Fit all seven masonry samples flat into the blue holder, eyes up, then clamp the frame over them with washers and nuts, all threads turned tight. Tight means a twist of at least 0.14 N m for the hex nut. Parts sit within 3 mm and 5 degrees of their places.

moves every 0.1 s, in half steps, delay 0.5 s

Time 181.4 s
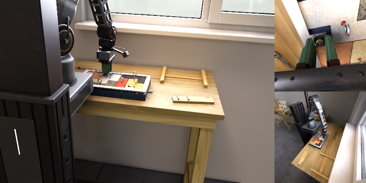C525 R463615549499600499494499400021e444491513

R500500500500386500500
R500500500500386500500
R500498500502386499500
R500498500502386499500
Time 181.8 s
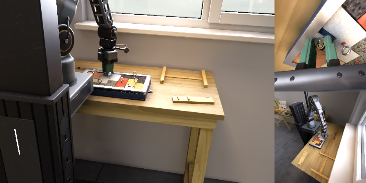C525 R464615549499600499572500430021e445491513

R500500500500386500500
R500500500500386500500
R500500500500386500500
R500500500500388500500
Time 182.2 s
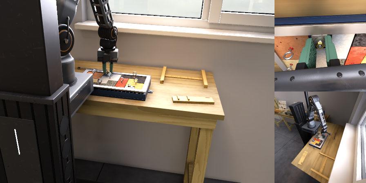C525 R464615549499600499600501510021e445491513

R500500500500390500500
R500500500500408500500
R500500500500430500500
R500500500500462500500
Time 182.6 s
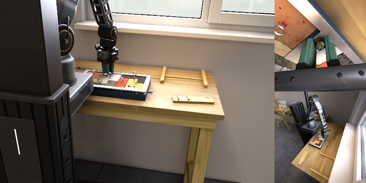C525 R464614549500600499557501582021e444491513

hold
hold
R500500500500528500500
R500500500500554500500
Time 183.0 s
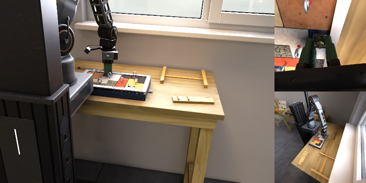C525 R464614549500600499482501598021e444491513

R500500500500564500500
R500500500500560500479
R500500500500538500500
hold
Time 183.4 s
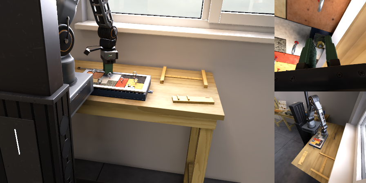C525 R464614549500600499465501594021e444491513

hold
hold
hold
R500500500500504500500
